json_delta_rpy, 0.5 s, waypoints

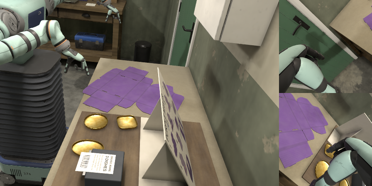R 386 -281 190, -2 0 -100, 100 0 -2, 60, tips 13 -11 103, 13 87 104, 5 37 64. L 448 448 234, 0 0 -100, -100 0 0, 60, tips 13 11 103, 13 -87 104, 5 -36 63. Base. Camera 641 -1154 657, 3 85 -53, 99 3 10

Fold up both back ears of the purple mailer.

{"right": {"position": {"x": 35.1, "y": -11.5, "z": -46.6}, "rotation": {"roll": 1.1, "pitch": -3.7, "yaw": 11.4}, "grip": 0.47, "thumb": {"thumb_x": 0.1, "thumb_y": 16.8, "thumb_z": -7.9}, "index": {"index_x": 0.0, "index_y": -16.0, "index_z": -10.8}, "middle": {"middle_x": -0.4, "middle_y": -0.5, "middle_z": -1.2}}, "left": {"position": {"x": 6.3, "y": -33.5, "z": -58.9}, "rotation": {"roll": 0.3, "pitch": -2.9, "yaw": -14.7}, "grip": 0.47, "thumb": {"thumb_x": 0.1, "thumb_y": -16.8, "thumb_z": -7.9}, "index": {"index_x": 0.0, "index_y": 16.0, "index_z": -10.8}, "middle": {"middle_x": 0.0, "middle_y": 0.0, "middle_z": -0.1}}, "base": {"forward": 0.0, "left": 0.1, "turn_left": 0.0}}
